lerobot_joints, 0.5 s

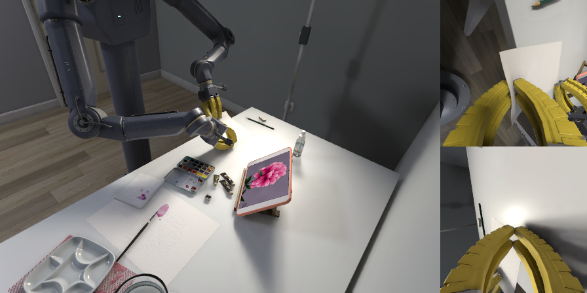R joints 25 23 -40 89 76 -60 71, 603 -35 14, 33 69 -64, -29 -58 -77, 0. L joints 40 39 -89 121 32 -79 -2, 458 97 5, 52 -25 -82, 73 -36 57, 0. Camera 925 -829 637, -34 72 -61, 88 47 6
{"right_j1.pos": 24.8, "right_j2.pos": 22.7, "right_j3.pos": -40.5, "right_j4.pos": 89.4, "right_j5.pos": 75.7, "right_j6.pos": -60.2, "right_j7.pos": 70.6, "right_grip.pos": 0, "left_j1.pos": 40.5, "left_j2.pos": 39.2, "left_j3.pos": -88.7, "left_j4.pos": 120.8, "left_j5.pos": 32.4, "left_j6.pos": -79.3, "left_j7.pos": -1.9, "left_grip.pos": 0}

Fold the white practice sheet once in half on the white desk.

{"right_j1.pos": 24.6, "right_j2.pos": 22.6, "right_j3.pos": -40.5, "right_j4.pos": 89.2, "right_j5.pos": 75.4, "right_j6.pos": -60.0, "right_j7.pos": 70.3, "right_grip.pos": 0, "left_j1.pos": 50.7, "left_j2.pos": 35.3, "left_j3.pos": -86.4, "left_j4.pos": 120.2, "left_j5.pos": 58.2, "left_j6.pos": -91.2, "left_j7.pos": -1.8, "left_grip.pos": 0}
